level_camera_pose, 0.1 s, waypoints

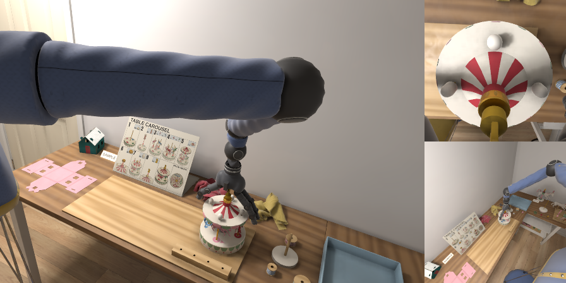R 127 734 881, 0 100 0, 90 0 -44, 152, tips 0 -119 156, 15 118 160, -15 118 160. Base. Camera 1645, 4 45 89, 100 -10 0
R532683470500600500590500456152t500500500i500500500m500500500 B500500500

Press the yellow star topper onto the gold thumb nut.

R532684470500600499590499456152t500500501i500501499m500500499
